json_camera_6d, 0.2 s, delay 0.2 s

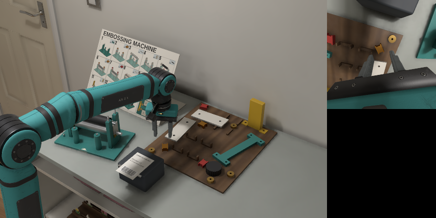R -2 90 1660, 3 82 58, -99 -7 16, 43. Base. Camera 1117, -3 -81 -58
{"arm": {"position": [-0.002, 0.090, 1.660], "rotation": [-0.167, 0.572, -0.803, -0.985, -0.071, 0.155], "gripper": 0.043}, "base": [0.000, 0.000, 0.000]}

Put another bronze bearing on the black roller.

{"arm": {"position": [0.006, 0.119, 1.678], "rotation": [-0.006, 0.575, -0.818, -1.000, 0.019, 0.021], "gripper": 0.043}, "base": [0.000, 0.000, 0.000]}
